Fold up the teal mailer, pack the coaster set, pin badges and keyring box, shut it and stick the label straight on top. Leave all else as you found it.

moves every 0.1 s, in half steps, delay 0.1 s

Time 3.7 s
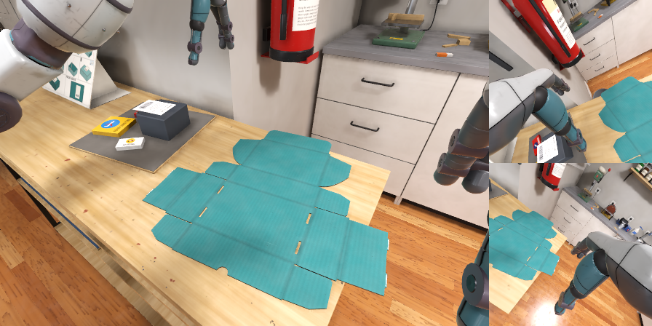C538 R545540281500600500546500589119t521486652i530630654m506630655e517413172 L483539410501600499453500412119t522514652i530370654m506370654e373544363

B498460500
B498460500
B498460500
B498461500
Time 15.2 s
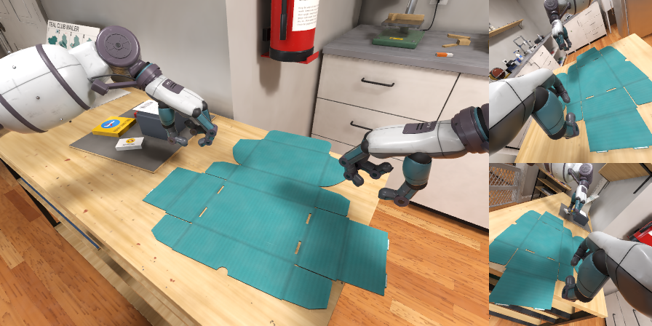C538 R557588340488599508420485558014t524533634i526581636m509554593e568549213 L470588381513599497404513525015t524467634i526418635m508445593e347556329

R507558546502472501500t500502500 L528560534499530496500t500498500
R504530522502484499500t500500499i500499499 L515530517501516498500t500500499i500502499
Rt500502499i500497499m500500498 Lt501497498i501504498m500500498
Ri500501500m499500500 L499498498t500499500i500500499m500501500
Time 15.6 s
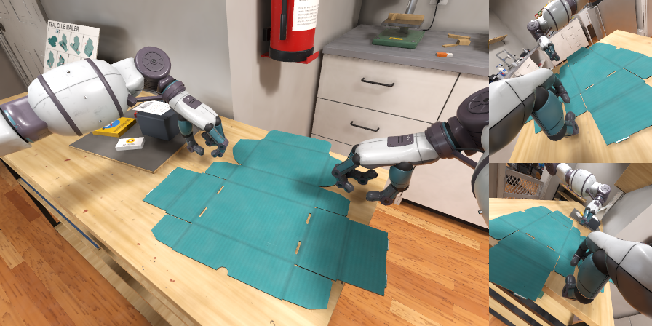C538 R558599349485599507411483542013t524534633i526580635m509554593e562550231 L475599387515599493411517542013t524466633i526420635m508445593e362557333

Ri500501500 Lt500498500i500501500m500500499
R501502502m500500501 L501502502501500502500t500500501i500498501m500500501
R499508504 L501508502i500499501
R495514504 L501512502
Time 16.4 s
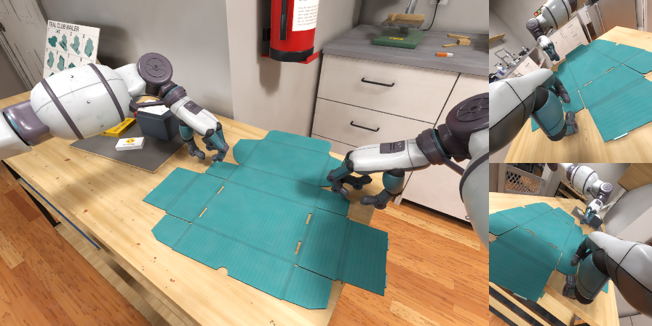C538 R556604349486599507411485542011t524536633i526580635m509554593e561551232 L475604388514599493410516541011t524464633i526420635m508446593e363557332

R493526504 L501522502
R494520502 L502518499
R496516501 L502516499
R498512501 L502512499
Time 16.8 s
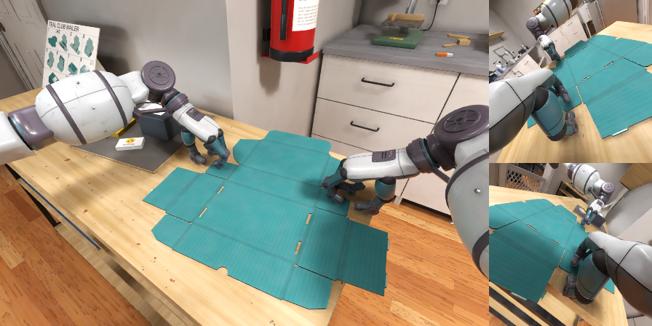C538 R555609350486599507410484541011t524536633i526580635m509554593e559553234 L475608389513599493410515541011t524464633i526420635m508446593e364558332

R500510500t500500501 L502508499
hold
Rt500499502
hold
R498508501500500500500
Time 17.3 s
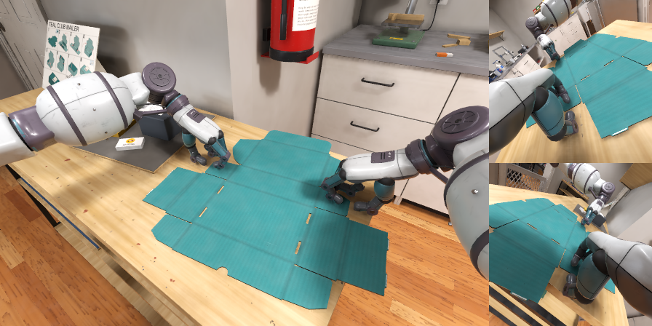C538 R555609350486599507410485541010t524536632i526580635m509554593e559553234 L475609388513599494410514541011t524464632i526420635m508446593e365559331

R496504501t500498502 L504504499
R495498504t500498502 L507500496
R491498505t501499502 L511500495t500501502
R489498505 L511500495
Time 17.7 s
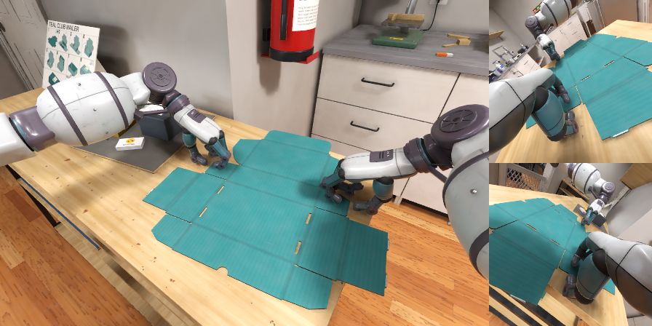C538 R554609351487599507410485541012t524535633i526580635m509554593e559553234 L476609388513599494410514541011t524464633i526420635m508446593e365559332

R491500505 L509500495
R491500505 L509502495
L508502498
R497502503t500501500 L506502498t500499500
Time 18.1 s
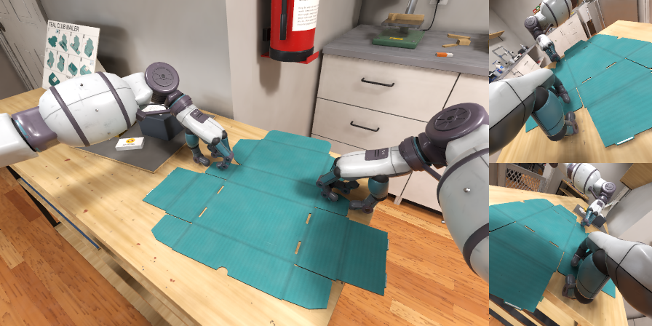C538 R552609351487599507410485541012t525535634i526580635m509554593e558553234 L478608387513599494410515541012t524465634i526420635m508446593e366559331

R498502501
R498500501
hold
Rt500502499
Lt501498499
R498502501 L502502499
R497502503t500503498 L504504499
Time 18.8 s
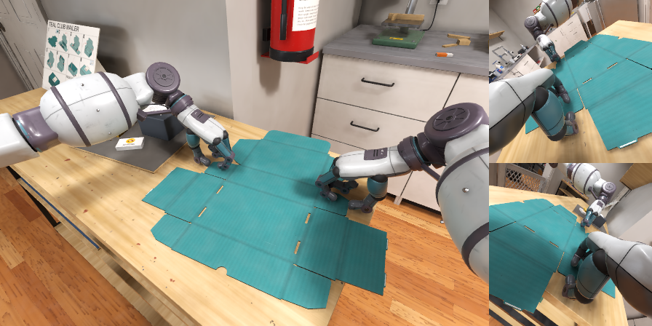C538 R552608352486599507410485541013t524534634i526580635m509554593e558553234 L478608387513599494410515541012t524465634i526420635m508446593e366559331

hold
Lt500497499
Rt500504498
hold
Rt500505498 Lt500496499
R496496501 L504496499
R496488501 L503490497
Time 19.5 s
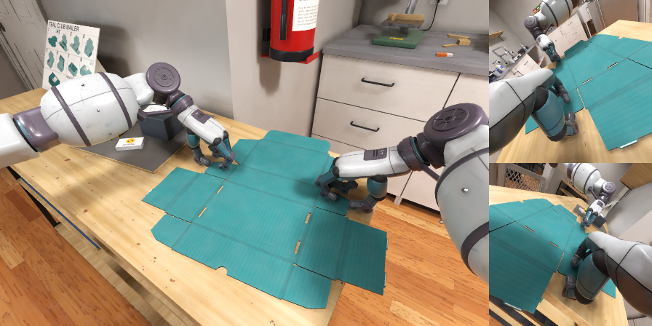C538 R552609352487599507410485541013t524534633i526580635m509554593e558553234 L478609387513599494410514541013t524466633i526420635m508446593e367559331

R494482502t500506498 L505482496t500495499
R493478504 L507478496
R489474505 L511474495
R487472506t500507498 L513472494t501493497
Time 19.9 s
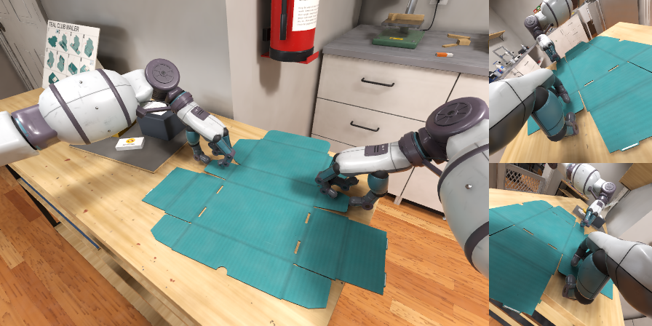C538 R552606352487599507410485541013t524534633i526580635m509554593e559553234 L479606387513599494410515541014t524467634i526420635m508446593e366558332

R483474507 L517472493
R481478507 L519476493t501492497
R481482507t501508497 L521480492
R484488509t501508498 L519488493t500492498
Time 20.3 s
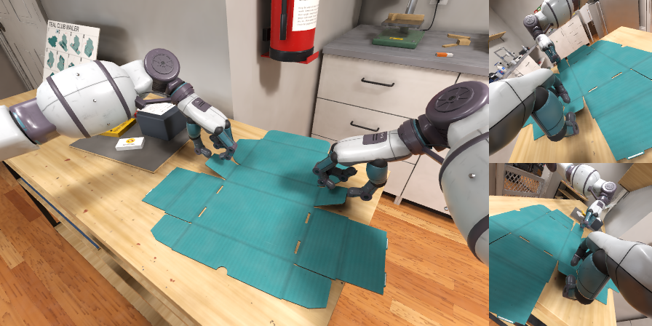C538 R549599353487599507410485541013t523534633i526580635m509554593e559552234 L481600386513599494410514541013t524466633i526420635m508446593e367557333

R488494508 L513494494
R493500504
R506502498t501503500 L499500502
R517500493t502502501 L486500508
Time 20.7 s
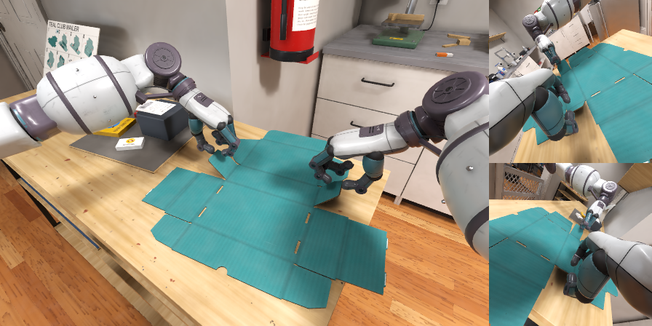C538 R548597354487599507410485541008t523539631i526580635m509554593e559551235 L482597385513599494410514541010t524463632i526420635m508446593e367557334

R528510488t502500501 L475510513t501497500
R535522484t500496502e510494491 L467522516t500503501
R527536486t500495501 L472536510t500505502
R519538493t499496501 L481538507
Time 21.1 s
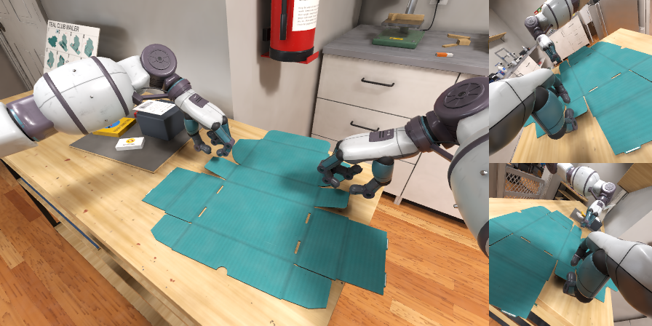C538 R553599351486599507410485541007t525540632i526580635m509554593e561551233 L478599388513599494410515541006t524459632i526420635m508446593e365557333

R510526497 L491526505t500503501
hold
hold
hold
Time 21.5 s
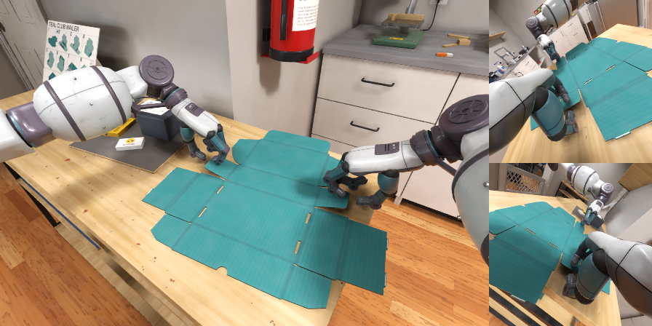C538 R555604350486599507410485541011t524536633i526580635m509554593e560551233 L475605389513599493410515541011t524464633i526420635m508446593e364558332

hold
hold
R491502505501500502500 L504504499499500498500
R484502509501500504500 L505506496499500496500
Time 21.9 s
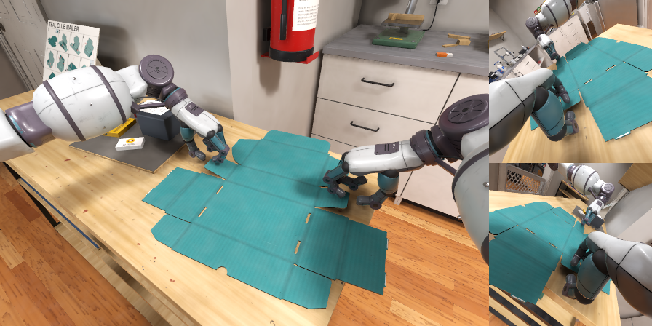C538 R555604350486599507410485541011t524536633i526580635m509554593e560551233 L475604389513599494410515541011t524464633i526420635m508446593e364558332

R480502510 L509508493
R483502507 L513504494
R487500506 L515500494
R491498505 L513496494
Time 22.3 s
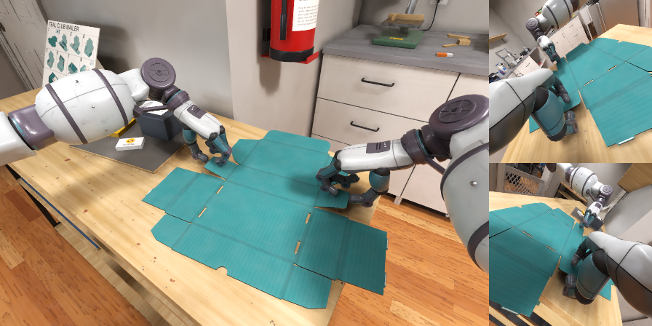C538 R551605352485599507410483541011t524536633i526580635m509554593e559552234 L477605388515599493410517541011t524464633i526420635m508446593e365559331

R491494505 L509494495
R490492503 L507492496
R492490502501500502500 L507488496499500498500
R492488502501500504500 L509482495498500494500
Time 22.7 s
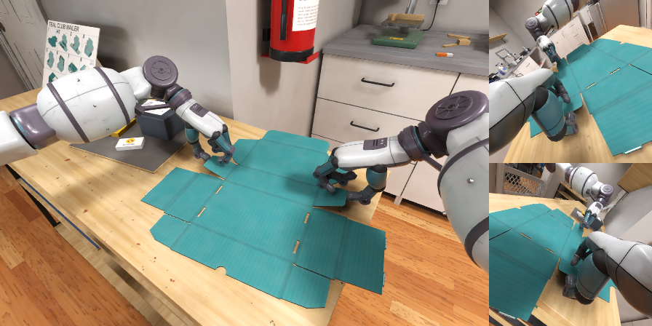C538 R550603353485599507410483541012t524535633i526580635m509554593e559552234 L479604387515599493410516541012t524465634i526420635m508446593e366559332

R491486505504500507500 L511480495495500491500
R489482505506500513500 L511480495495500489500t500499499
R487480506507500519500t501501500 L511480495491500482500
R485480506511500524500 L513478494489500476500
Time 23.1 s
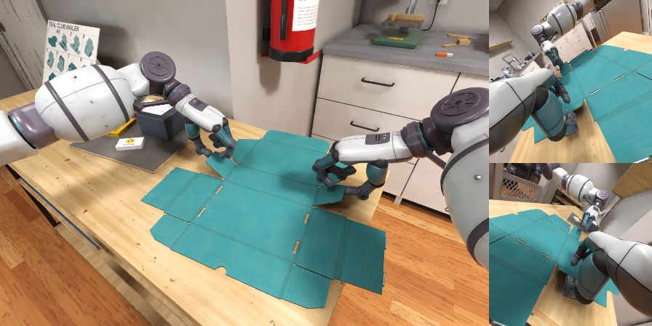C538 R548599354478597510412476541012t524535633i526580635m509554593e558553234 L481599386522597490412524540012t524465633i526420635m508446593e366559331

R485482506515500529500 L515480494488500472500t500499500
R485484506515500531500 L515482494487500470500t500498500
R483488507513500530500 L516490491485500471500
R480494510511500526500 L518494491488500472500
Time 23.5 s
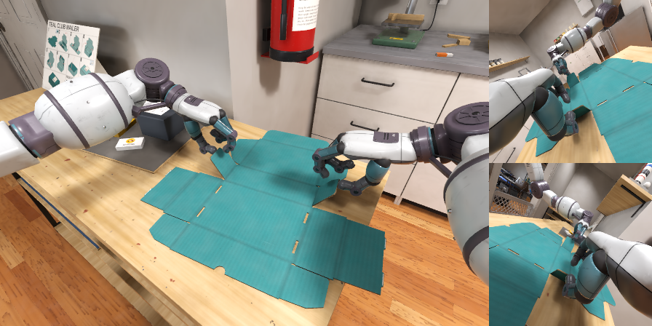C538 R544594355460589519419455537012t524535633i526581635m509554593e555556234 L485594384540590482418544537011t524464633i526420635m508446593e367563328

R467498516507500519500t500501500 L532498487493500481500
R460500520505500509500e484510511 L541500482495500491500
R471500515 L532498487
R491500505501500502500
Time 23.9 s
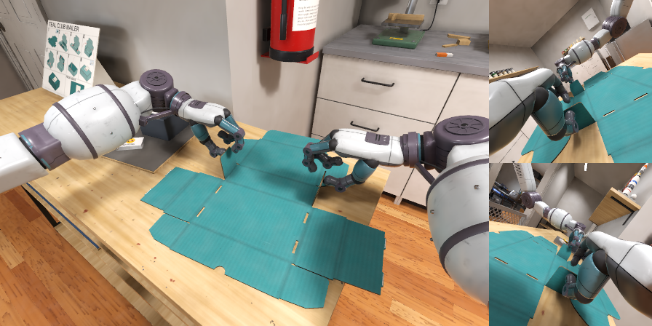C538 R538593358450584523424445535011t525536633i526581635m509554593e551560237 L491594381550584477424555535011t524464633i526420635m508446593e372567324

Lt499500500
hold
hold
Rt499501499 Lt500501500
R496502501 L502502499
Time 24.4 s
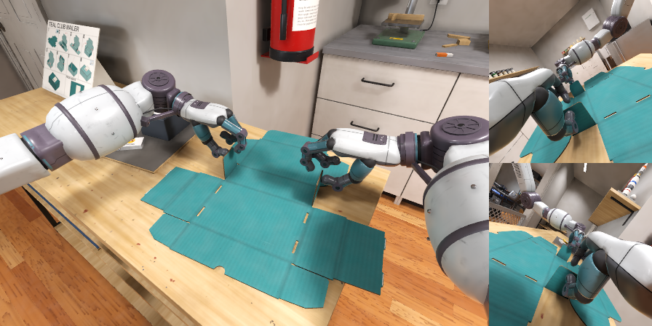C538 R537593359450583523424444535011t525536633i526581635m509554593e550560237 L492593381550583477424555534011t524464633i526420635m508446593e373567324

R475508507 L518508491499500498500
R452516516500498500500 L536516481
R447528519 L543526477t501500501
R458532520t500499501 L539530483
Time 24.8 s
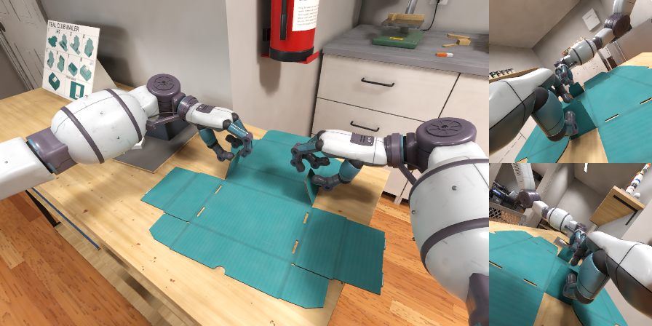C538 R531596361449583523424444534010t523537632i526581635m509554593e548561238 L497596378551583477424556534012t524465633i526420635m508446593e375568323

R469532515 L530532487
R476528511 L524530489
R485522506t501499501 L515522494
R492516502 L509514495
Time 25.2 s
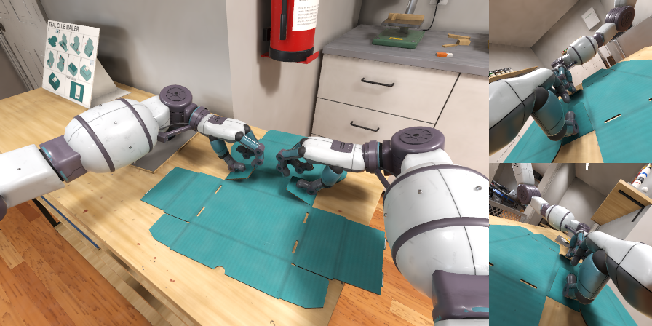C538 R524602364449583523424444534011t523536633i526581635m509554593e544563241 L503602376551583477424556534012t524465634i526420635m508446593e381570321

R496510501 L505508496
Rt501500500 L503510497
L504510499
R499508502 Lt500499499
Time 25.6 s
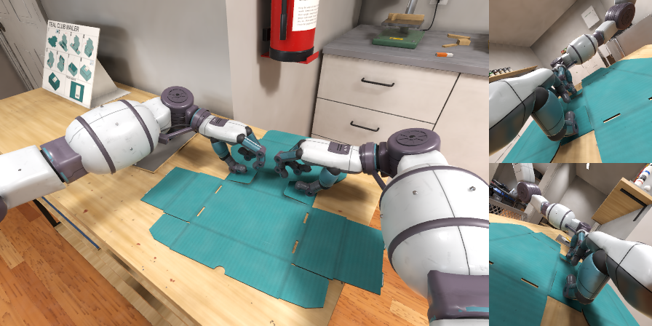C538 R524603364450584523424445534011t523536634i526581635m509554593e543564241 L503602375550584478424555534012t524464634i526420635m508446593e381570321

hold
hold
R500492500 L500492500
R505474496 L497474503
R515450494500500500500 L486450508500500500500e479488514
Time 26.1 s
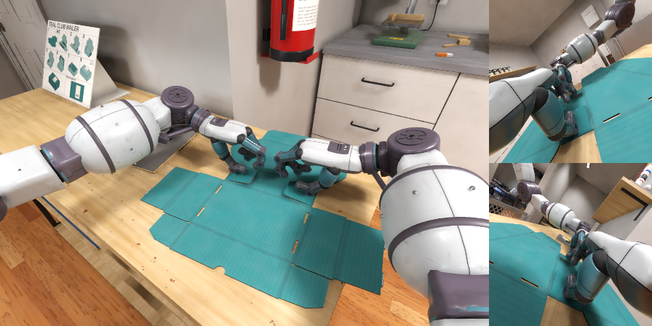C538 R524602364450584522423446534011t524536633i526581635m509554593e543564241 L503602375550584478424555535011t524464633i526420635m508446593e381570321

R526436489498500494500t501500500 L476436511504500505500e469478523
R535434484495500489500t500500499 L463438515505500511500t500501501e462472527
R540446474492500486500 L452448514506500515500
R548470449491500484500t499500500 L428470504507500517500
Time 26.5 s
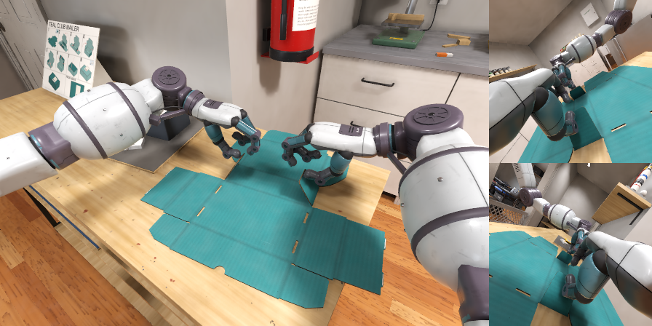C538 R529591362454586521421449535011t525535633i526581635m509554593e549560238 L499591378547586480422551536011t524464633i526420635m508446593e375566325

R550494421493500481500e552484425 L407492487507500519500
R543508403491500482500 L399508466507502519500
R531510398491500482500 L404510454507502519500
R512520397491500482500 L416520439508500521500
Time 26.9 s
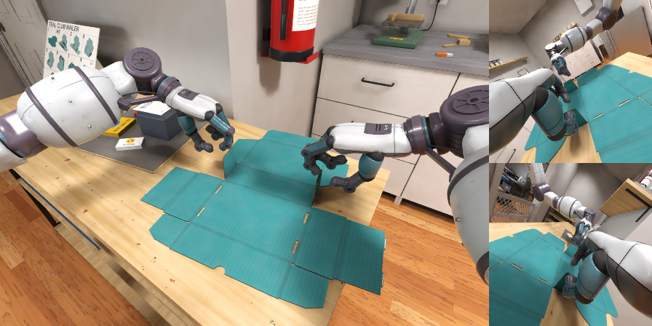C538 R539588347466593516416463538012t524535633i526581635m509554593e559556224 L481588376535593485416538538012t524465634i526420635m508446593e358564325

R495528395491500482500 L425530428508500521500
R483532397491498482500 L433534419505502519500
R477534396491498484500 L436534414505502517500
R470540400492500488500 L445540410504500513500
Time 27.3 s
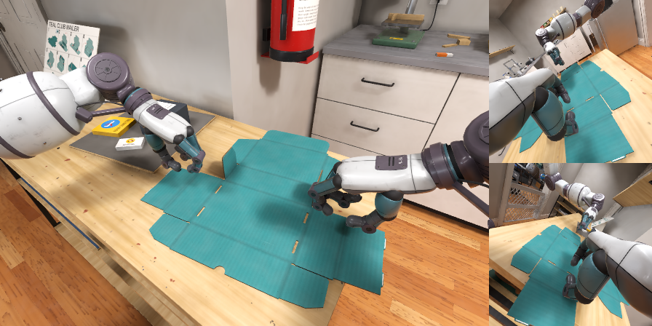C538 R540593325480597510411477540012t524535633i526581635m509554593e564555203 L464593362522597491411523540012t524465634i526420635m508446593e340563319

R465546406496500493500 L454546411503500510500
R467540426 L467540426
R475530449498498501500 L479530448
R487516475 L490518472
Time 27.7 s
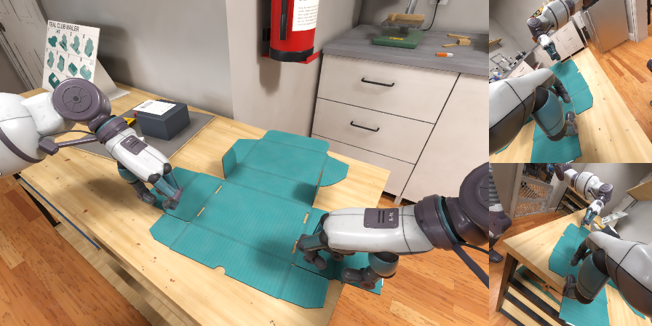C538 R533602306486599508410484541012t524535633i526581635m509554593e565554184 L453602344515599494410516541012t524465634i526420635m508446593e326563309

R494508493
hold
hold
R498512501 L500510500
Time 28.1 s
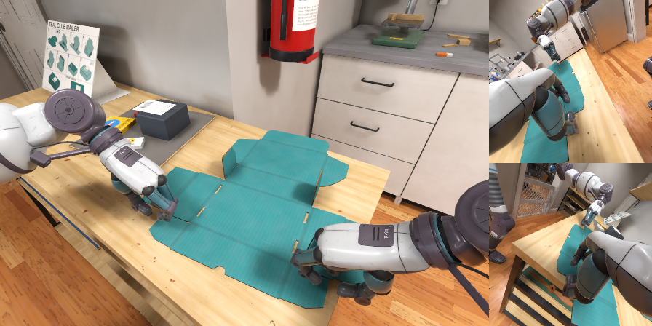C538 R532604302486599507410485541012t524535633i526581635m509554593e564554181 L452604341515599494410516541012t524465634i526420635m508446593e324563307

R494522502499502502500 L502520499500502500500
R494524502 L502524499
R497518503 L502518501
R496512501 L504512499
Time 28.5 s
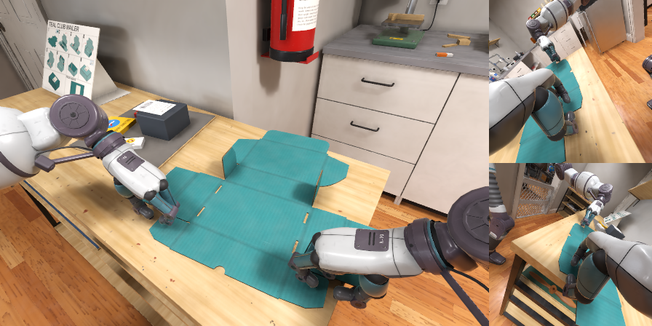C538 R531607302485599506410484541012t524535633i526581635m509554593e563556181 L452606340515599493410516541012t524465634i526420635m508446593e325564306

R494508502 L505508496
R492504502 L507504496
R493502504 L509504495
R491502505 L511504495
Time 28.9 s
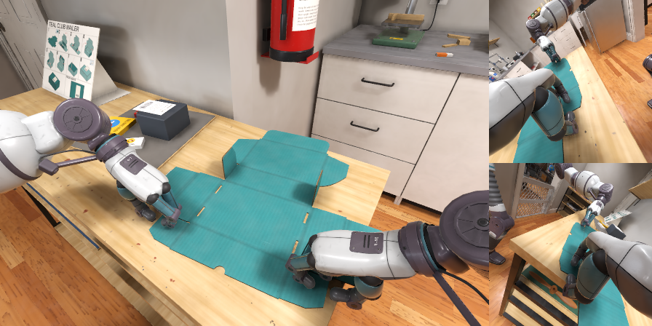C538 R530609303485599506410484541012t524535633i526581635m509554593e562557182 L453608340514599494410516542012t524465633i526420635m508446593e325565306

R491500505 L511502495t501499500
R493500504 L509502495
hold
Rt501502499
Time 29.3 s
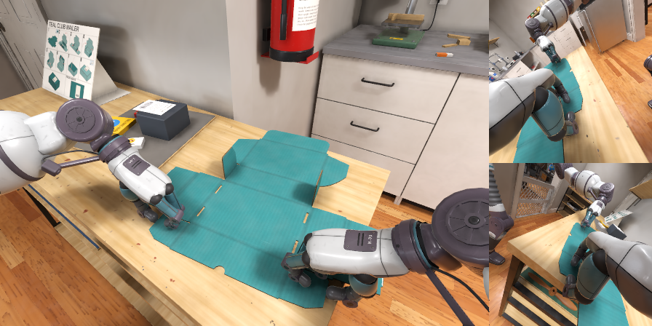C538 R528609304485599506410484541013t524534634i526581635m509554593e562557183 L455608340514599494410515541013t524466634i526420635m508446593e327565306

hold
Lt500497499
Rt500503499
R496500501 L505502496
R496496501t500504499 L505496496t500496499
R496490501 L505490496
R495482504t500505499 L505484496
R493476504 L507478496t500495498
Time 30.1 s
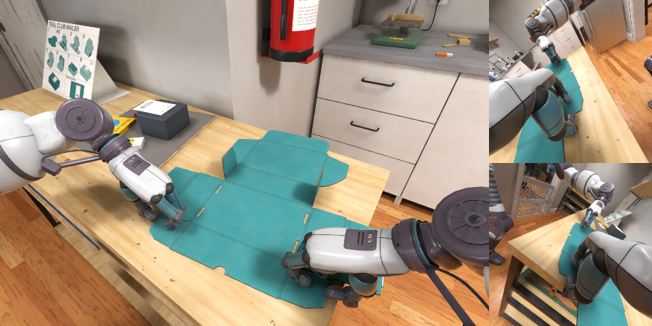C538 R528608304485599506410484542013t524534634i526581635m509554593e562557183 L455608339514599494410516541013t524466634i526420635m508446593e327565306

R489472505t500506498 L510474493t500494498
R487472506 L514472492
R483474507t500508497 L516472491t501493498
R481476507 L518476491t501492497
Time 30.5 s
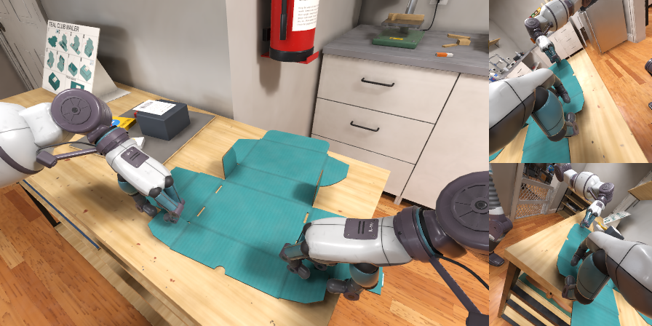C538 R527603304485599506410484542014t524533635i526581635m509554593e563556183 L456603339514599494410516541014t524467634i526420635m508446593e327564308

R481480507t501509497 L520482490
R483488507t501509497 L518488491t501492497
R487496506 L512494492t501492498
R493500504 L507500496
